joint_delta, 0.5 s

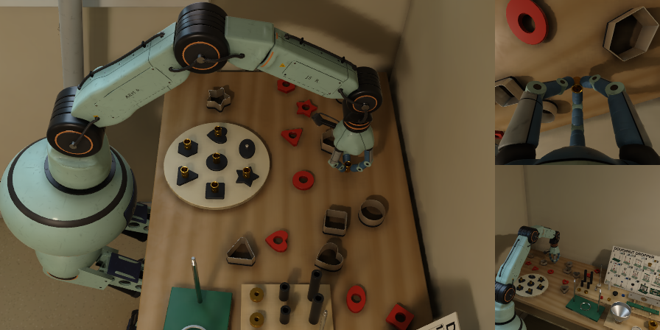R joints 1 32 75 0 60 -32, 573 -7 843, 1 -1 -100, 85 53 0, 13, tips 0 -15 145, 12 6 146, -12 7 146. Torso joints 143. Base. Camera 340 -857 1987, 0 60 -80, 100 0 0

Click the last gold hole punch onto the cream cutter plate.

R464336753490413542487t500506497i491495495m509495495
